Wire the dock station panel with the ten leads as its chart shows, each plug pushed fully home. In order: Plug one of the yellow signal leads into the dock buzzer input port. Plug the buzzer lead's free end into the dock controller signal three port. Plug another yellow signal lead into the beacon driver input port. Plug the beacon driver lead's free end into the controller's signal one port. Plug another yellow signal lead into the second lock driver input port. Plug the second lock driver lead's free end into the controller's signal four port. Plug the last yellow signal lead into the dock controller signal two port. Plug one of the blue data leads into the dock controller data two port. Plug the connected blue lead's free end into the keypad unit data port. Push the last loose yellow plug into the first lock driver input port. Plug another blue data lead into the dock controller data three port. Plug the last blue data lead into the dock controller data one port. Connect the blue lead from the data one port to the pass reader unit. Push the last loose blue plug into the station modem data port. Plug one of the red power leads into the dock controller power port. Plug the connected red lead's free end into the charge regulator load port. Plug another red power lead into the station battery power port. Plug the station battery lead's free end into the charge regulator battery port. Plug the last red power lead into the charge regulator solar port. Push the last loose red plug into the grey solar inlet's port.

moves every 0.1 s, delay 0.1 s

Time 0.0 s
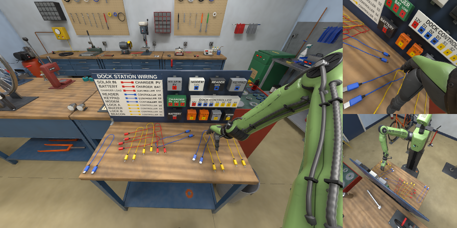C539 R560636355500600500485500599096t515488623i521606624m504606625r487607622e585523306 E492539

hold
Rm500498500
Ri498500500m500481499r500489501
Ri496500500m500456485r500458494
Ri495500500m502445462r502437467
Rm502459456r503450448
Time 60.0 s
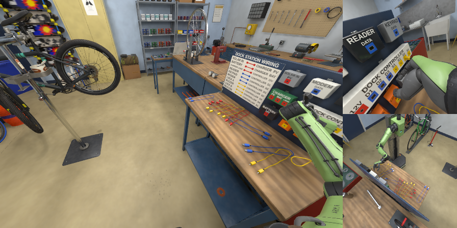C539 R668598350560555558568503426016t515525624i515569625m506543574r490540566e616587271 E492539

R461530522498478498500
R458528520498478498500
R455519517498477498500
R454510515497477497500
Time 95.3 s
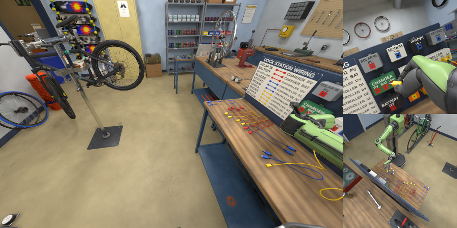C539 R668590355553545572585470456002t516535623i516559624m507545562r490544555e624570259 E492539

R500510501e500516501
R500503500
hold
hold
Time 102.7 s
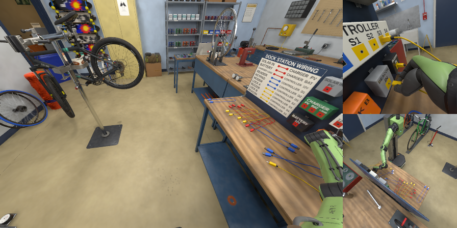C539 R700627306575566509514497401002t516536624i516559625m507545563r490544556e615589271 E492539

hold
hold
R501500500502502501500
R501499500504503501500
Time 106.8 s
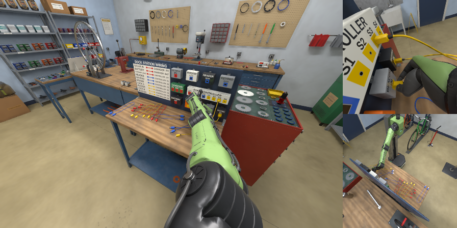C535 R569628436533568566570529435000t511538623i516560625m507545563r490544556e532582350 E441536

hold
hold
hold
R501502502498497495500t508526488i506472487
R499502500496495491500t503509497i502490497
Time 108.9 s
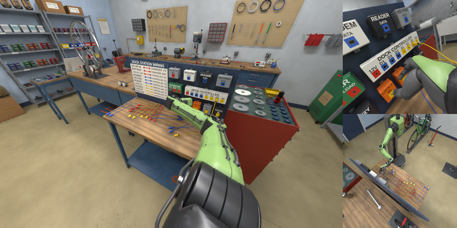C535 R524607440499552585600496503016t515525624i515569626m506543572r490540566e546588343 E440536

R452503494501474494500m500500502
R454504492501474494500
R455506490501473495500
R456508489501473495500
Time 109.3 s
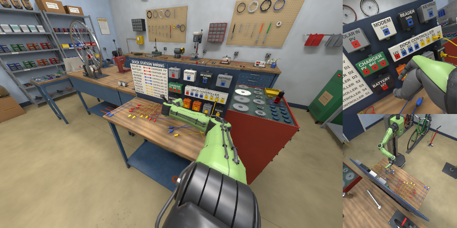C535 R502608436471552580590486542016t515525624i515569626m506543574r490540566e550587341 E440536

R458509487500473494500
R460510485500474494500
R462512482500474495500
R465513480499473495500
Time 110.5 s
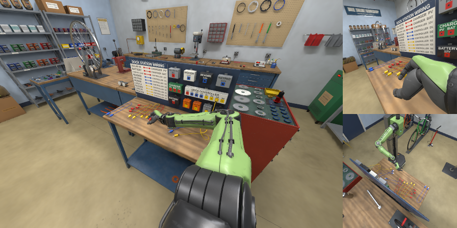C535 R460626403425566507488477597016t515525624i515569626m506543574r490540566e558576341 E440536

R497513465496474497500
R501511464496474497500
R505509464495473497500
R509507464495473498500
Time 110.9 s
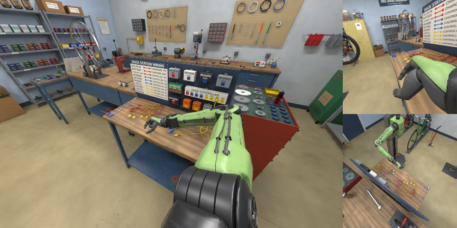C535 R459632386433569474450484585016t515525624i515569626m506543574r490540566e558571342 E440536

R514504466494474498500
R519501466493474499500
R523498466493474499500
R525495469492475499500
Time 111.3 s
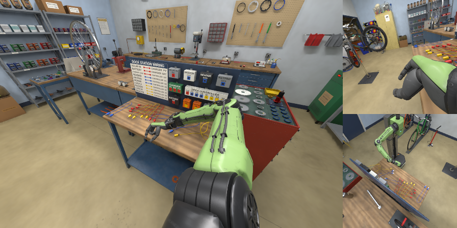C535 R467633370451567444420492560016t515525624i515569626m506543574r490540566e556565344 E440536

R522494476493481500500
R516494484495487500500
R509496493498493500500
R503498498
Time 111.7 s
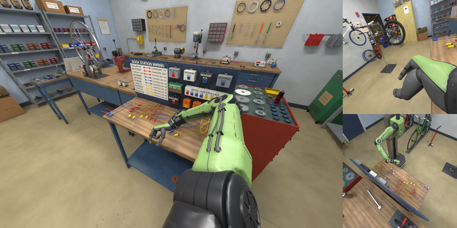C535 R476631360467561428408496538016t515525624i515569626m506543574r490540566e554562345 E440536

R501499499
hold
R499500499
B505500499
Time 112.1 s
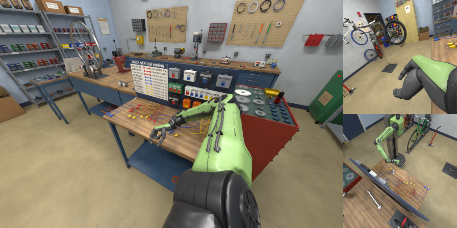C535 R476631360468561428408496538016t515525624i515569626m506543574r490540566e554561345 E440536

B514500497
R498500501 B524500493
B533499488
B541499485
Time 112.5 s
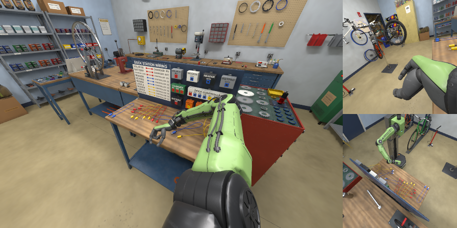C535 R476631360468561428408496538016t515525624i515569626m506543574r490540566e555561345 E440536

B549499486
B556498485
B561498484
B564498486
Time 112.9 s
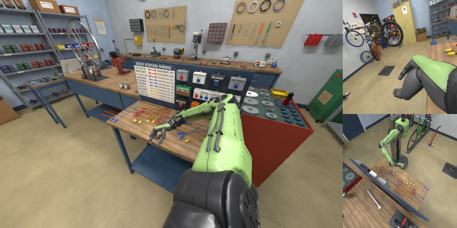C535 R476631360468561428408496538016t515525624i515569626m506543574r490540566e556561344 E440536

B566498487
B568498486
B568498488
B565498489
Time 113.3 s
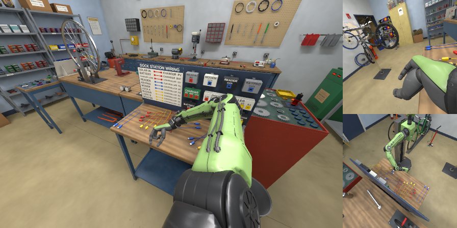C535 R476631360468561428408496538016t515525624i515569626m506543574r490540566e556561344 E440536

B562498490
B557498492
B551499494
B544499495
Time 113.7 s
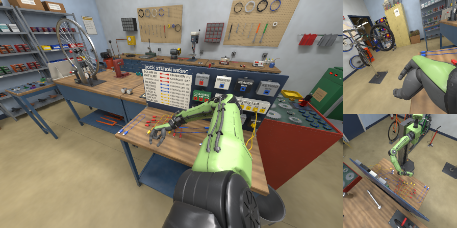C535 R476631360468561428408496538016t515525624i515569626m506543574r490540566e556561344 E440536

B536499495
B526499496
R502499499500500500500 B516499499
B507499500
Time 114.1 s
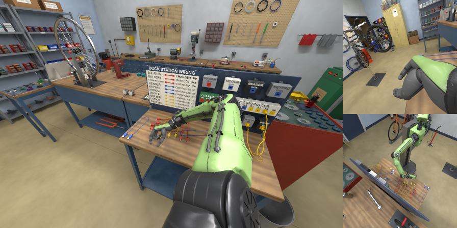C536 R477631360468561428408496538016t515525624i515569626m506543574r490540566e555561344 E440536

B502499495
B502499484
B504499470
B506499458
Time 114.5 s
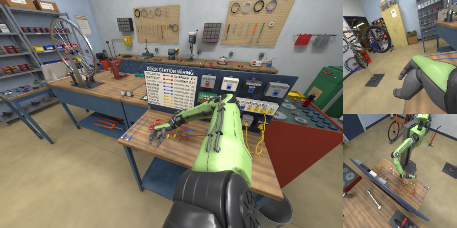C535 R476631360468561428407496538016t515525624i515569626m506543574r490540566e552561346 E440536

R501501501 B507499448
B508499441
B509499434
B510498429
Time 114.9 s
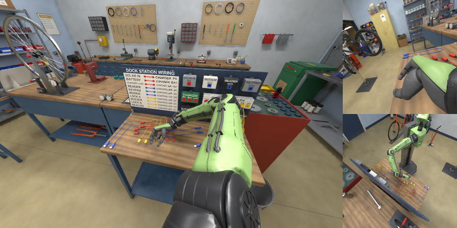C535 R477631360468561428408496538016t515525624i515569626m506543574r490540566e551561346 E440536

B511498426
R500500500 B511498426
B510498428
B510498429
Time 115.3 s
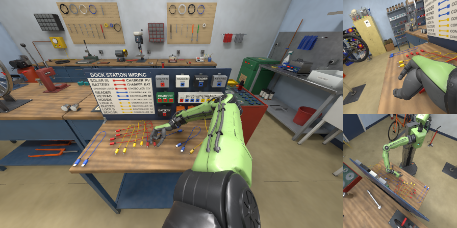C535 R477631360468561428408496538016t515525624i515569626m506543574r490540566e551561346 E440536

B509498435
B508499442
B506499451
B505499460
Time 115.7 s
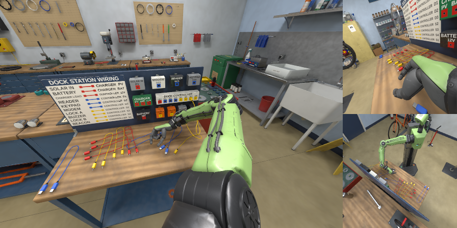C535 R477631360468561428408496538016t515525624i515569626m506543574r490540566e552561346 E440536

R499499499 B504499470
B502499482
hold
R498499499
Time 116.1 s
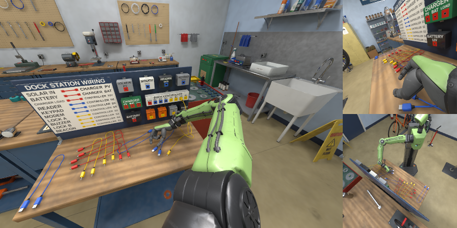C535 R476631360468561428408496538016t515525624i515569626m506543574r490540566e554561345 E440536

hold
R500500499
hold
hold
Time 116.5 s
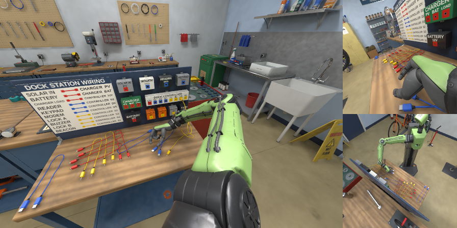C535 R476631360468561428407496538016t515525624i515569626m506543574r490540566e554561345 E440536

hold
hold
R506497498500496503500
R515494497501492506500
R527493501501490508500
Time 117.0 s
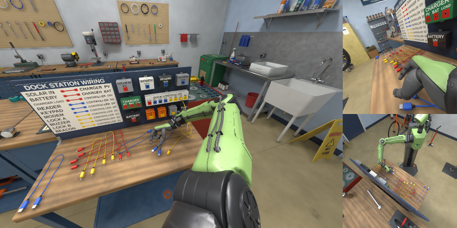C535 R477630360469561427407495536016t515525624i515569626m506543574r490540566e554562345 E440536

R537492506500490507500
R541496517498497501500
R540502527498506495500
R535515528499512490500
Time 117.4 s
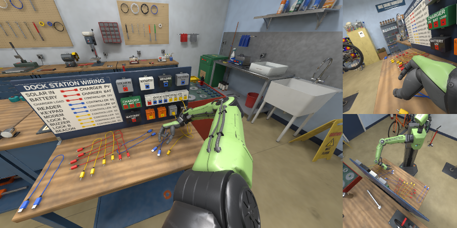C535 R492628363472558424404487526016t515525624i515569626m506543574r490540566e556564344 E440536

R527527522501515488500
R516529511502512491500
R506524502503507495500
R500514499503503498500
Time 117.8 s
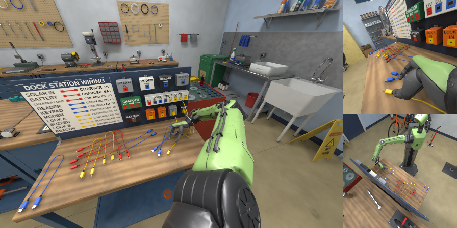C535 R503638373466563430410500543016t515525624i515569626m506543574r490540566e558567342 E440536

hold
hold
hold
hold
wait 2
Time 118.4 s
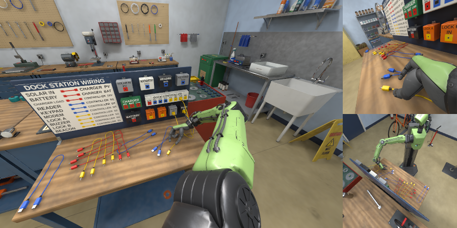C535 R503641373466565433411500546016t515525624i515569626m506543574r490540566e559568342 E440536

hold
R494502491498498500500
R488505481497497501500
R486508476498496501500
R487511476499497501500
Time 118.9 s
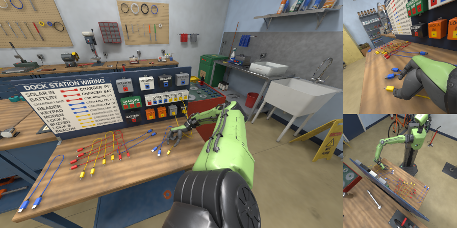C535 R500643367467563430410500543016t515525624i515569626m506543574r490540566e559567342 E440536

R490512482500499500500
R494512489501501499500
R497509495502501499500
R499507498502501499500
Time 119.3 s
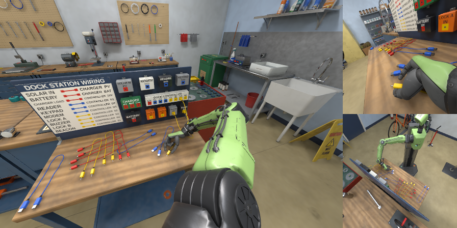C535 R496648360468564430409501542016t515525624i515569626m506543574r490540566e560568341 E440536

hold
hold
hold
R502501501500501500500t500502500i500496499
R503502501500501501500t501510498i501489497m500500498r500500498
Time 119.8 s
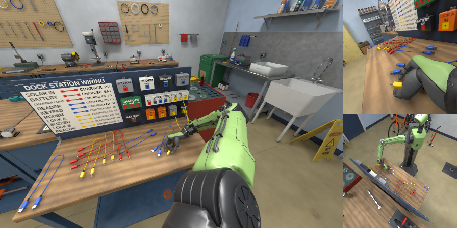C535 R496649360468565431410501543016t515525624i515569626m506543574r490540566e560569341 E440536

Rt500504500i500495500m500501500r500499500
Rt500503501r500500501
Rt499500501i499500501r500500501
Rt499502500i500496500m500500501
Rt499505500i500495500
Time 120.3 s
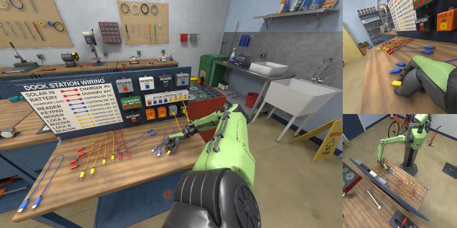C535 R497649360467565432410500544008t516531624i515563625m506544574r490540566e561570340 E440536

Ri501496500
Rt499505500
Rt500509497i501490497m500500499r500500499
Rt501519492i503480492m500500497r500500497
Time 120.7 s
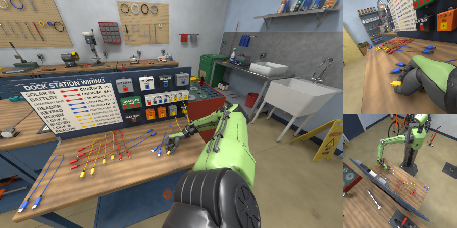C535 R497649360467565432410500544004t516533625i516560626m506544574r490540566e561569341 E440536

Rt502523490i504476489
Rt501515495i503485494m500500497r500500497
Rt501510497i502489496m500500497r500500497
Rm500500497
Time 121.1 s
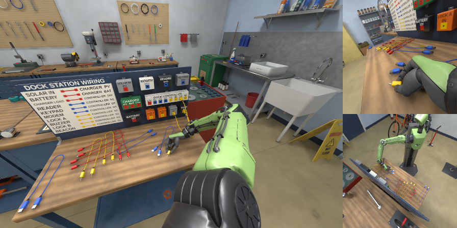C535 R497649360467565432410500544001t516535624i518558625m506544571r490540563e561570340 E440536

Rm500500497r500500497
Rt501513495i501486494m500500497
Rt502518493i502481492m500500497r500501497
Rt502519493m500500497
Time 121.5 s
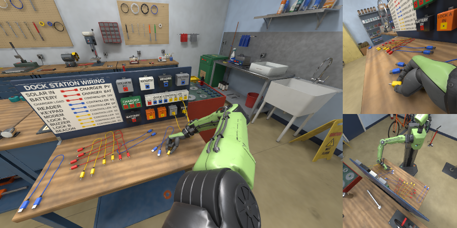C535 R497649360467565432410500544002t516535624i517558625m506544567r490540559e561570340 E440536

Rt502520493m500500497r500501498
Ri503481492r500501498
Rm500501498
Rr500501499
R499498500
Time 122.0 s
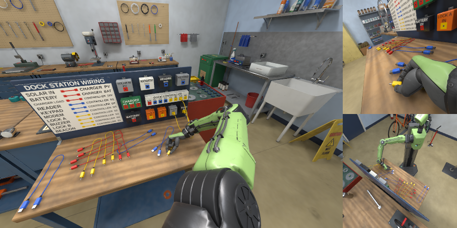C535 R497649360467565432410500544002t515535624i516558625m507545563r490542556e561570340 E440536

R495489502498498501500
R487479504496498502500
R471475507496502502500
R457475510498507501500
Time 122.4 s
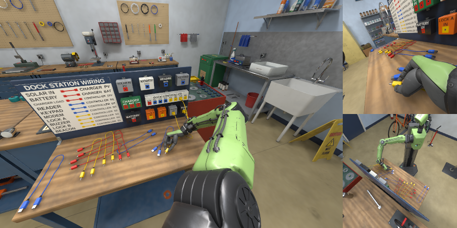C535 R493643362467562429409500542002t515535624i516558625m507545563r490543556e559568342 E440536

R449479512501512500500
R449484512503515499500t503524490i504477490r500501500
R452487511504518499500t504528488i506473487
R456487511504519500500t505532485i507469484
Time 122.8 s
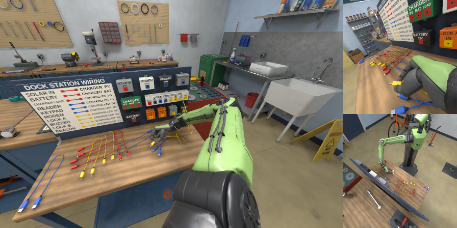C535 R471635367455563437418500558001t515535624i517558625m507545563r490543556e556564344 E440536

R461485510505519501500t505535482i506465480
R465483509505519501500t506539478i508462477
R469481508504520502500t506540476i509461475
R474480507504520503500
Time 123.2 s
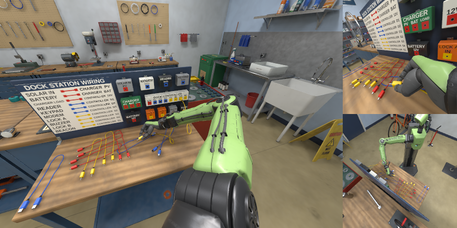C535 R454628372439566456438495578000t516536624i516558625m507545563r490544556e555562345 E440536

R479478506504520504500t506539477i509460474
R483475507504520504500
R488473509505520505500t505532484i507464480
R493471511505521505500t504525489i506471486m500501498r500501498
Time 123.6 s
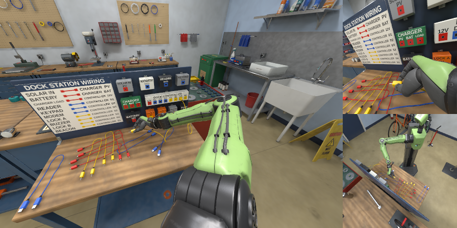C535 R445617376426564480464487592000t515537623i516559625m507545563r490544556e554562345 E440536

R500470514505523506500t503519492i504477490
R505468517506524507500t503517494i504480492m500500499r500500499
R511468519506524507500t503522491i504475489m500499501r500499501
R517468521505525507500t504527488i503471485
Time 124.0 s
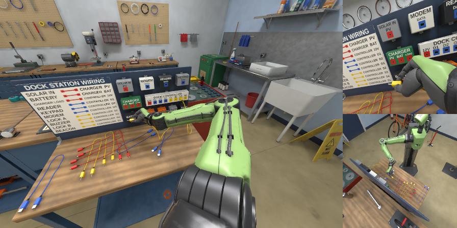C535 R445604384419557512499478597001t516536624i521558625m507546561r490544554e555564344 E440536

R522470523505525507500t506531485i501468482
R526473523504525507500t508535482i504465479
R530477524503526506500t509539478i508462476
R533481524501527505500t509541477i508461475
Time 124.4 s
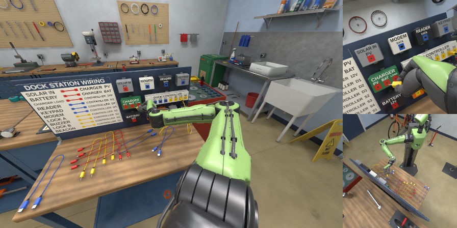C535 R456591395425547546537474589001t514536624i517557625m507545562r490543555e555567344 E440536

R536487523499527504500
R538492522497526503500t508540477
R538500521495526502500
R537508519491525501500
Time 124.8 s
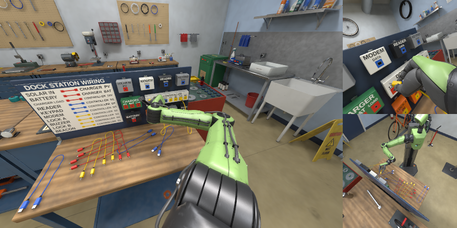C535 R472586405445546570570479568000t516536624i516558625m507545562r490543555e552581343 E440536

R533517516488524500500
R529523512486522500500
R520523507487516499500
R511518503490510499500
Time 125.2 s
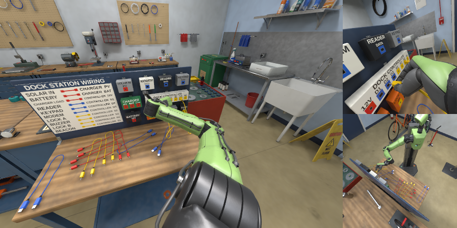C535 R485595412470559575589490544000t517536624i516558625m507545562r490543555e544592342 E440536

R505509501494505499500t506537479i508463477
R502502500t505530485i507469483r500501499
Rt504523490i505476489m500501499
Rt502518493i503481492
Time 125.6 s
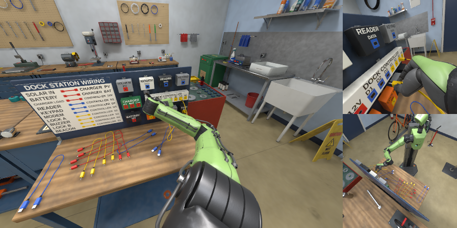C535 R487598412475565572592492539001t518536624i516558625m507545562r490544555e540596341 E440536

hold
Rm500500501r500500501
hold
hold
hold
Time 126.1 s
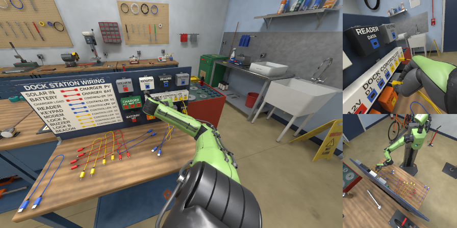C535 R487598412475565572592492539002t518535624i516558625m507546562r490544555e540595341 E440536

hold
hold
Rt500519493r500499500
hold
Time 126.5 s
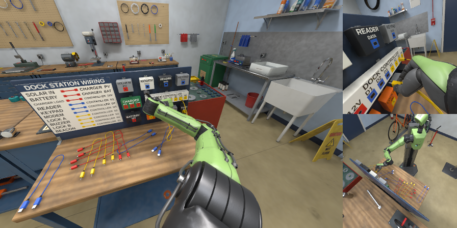C535 R487598412475565572592492539002t518535624i516558625m507546562r490544556e540595341 E440536

hold
hold
B502500496
B511500483
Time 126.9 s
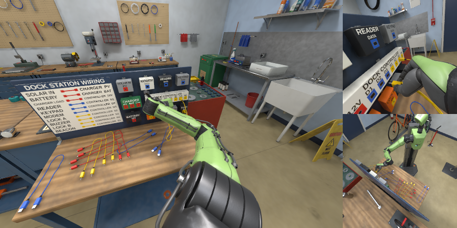C535 R487598412475565572592492539002t517535624i516558625m507546562r490543556e540595341 E440536

B522499468
R499502502 B529499466
R498502502500500500500 B526500476
Rt500520493 B516501489
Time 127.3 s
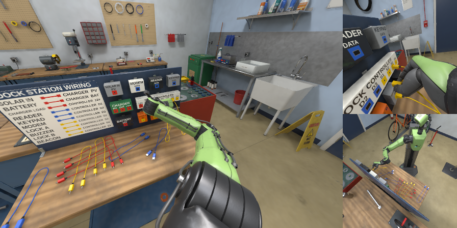C535 R487598412475565572592492539002t517535624i516558625m507546562r490543556e539595342 E440536

R501498498
hold
hold
hold
